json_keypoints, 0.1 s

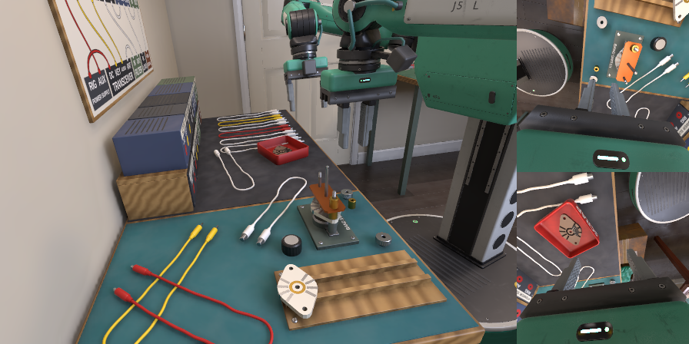R 494 -197 139, 7 26 -96, -96 29 1, 80. L 603 108 158, 0 1 -100, 96 -29 0, 25. Base. Camera 956 490 359, -35 -82 -46, -90 43 -7
{"right": {"points": [485.3, -227.7, 254.1, 541.3, -211.0, 138.1, 446.0, -182.2, 139.0]}, "left": {"points": [603.0, 107.1, 277.9, 625.2, 101.8, 157.9, 581.7, 115.1, 157.9]}, "base": [0.0, 0.0, 0.000]}

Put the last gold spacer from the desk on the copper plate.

{"right": {"points": [485.5, -227.8, 253.9, 541.5, -211.2, 137.9, 446.1, -182.4, 138.8]}, "left": {"points": [585.0, 96.7, 232.2, 606.4, 91.3, 112.1, 562.9, 104.5, 112.3]}, "base": [-0.2, 0.2, 0.000]}
